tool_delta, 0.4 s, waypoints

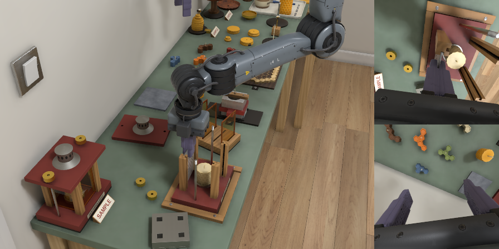R -19 605 1498, 0 100 0, 29 0 -96, 94. L 1 743 869, 0 100 0, 94 0 -33, 2. Base. Camera 869, 0 60 80, 100 0 0

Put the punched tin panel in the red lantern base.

L500500501500500500508 B500500500
